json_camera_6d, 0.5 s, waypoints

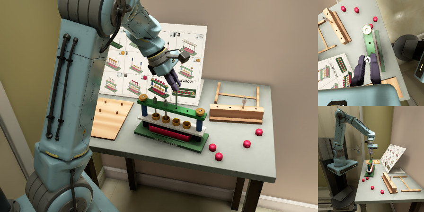R 49 -60 912, 48 80 36, -42 57 -70, 13. Base. Camera 736, -3 -79 -62
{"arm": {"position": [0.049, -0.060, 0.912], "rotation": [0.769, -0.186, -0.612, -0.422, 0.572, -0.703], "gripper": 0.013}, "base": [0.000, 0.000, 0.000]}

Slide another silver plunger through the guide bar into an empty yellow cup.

{"arm": {"position": [0.049, -0.054, 0.918], "rotation": [0.772, -0.177, -0.610, -0.423, 0.574, -0.701], "gripper": 0.009}, "base": [0.000, 0.000, 0.000]}
